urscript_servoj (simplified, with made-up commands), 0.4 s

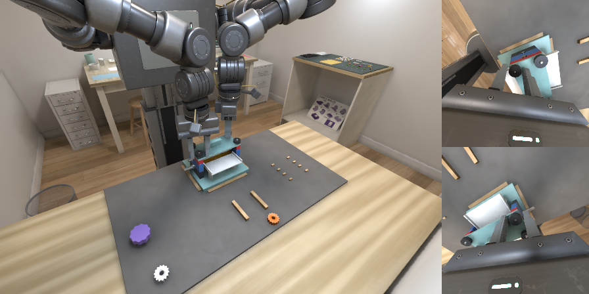R joints 108 5 -116 111 -60 8 28, 439 -52 124, 0 0 -100, -23 -97 0, 34. L joints 107 9 -114 126 -63 2 82, 381 85 126, -1 0 -100, 84 -55 -1, 33. Torso joints 770. Base. Camera 880 -238 497, -69 41 -59, 50 87 1
right: servoj([1.8806, 0.0787, -2.0325, 1.9435, -1.0556, 0.1361, 0.4929])
right: rq_move(177)
left: servoj([1.8696, 0.1503, -1.9845, 2.2055, -1.1036, 0.0358, 1.4226])
left: rq_move(178)
set_torso([0.770])
set_base([0.000, 0.000, 0.0000])

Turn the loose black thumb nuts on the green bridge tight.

right: servoj([1.9425, 0.0443, -2.1299, 1.9521, -0.9389, 0.1575, -0.5390])
left: servoj([1.8523, 0.1564, -1.9679, 2.2071, -1.1242, 0.0256, 2.4781])
set_torso([0.771])
set_base([0.000, 0.000, 0.0003])
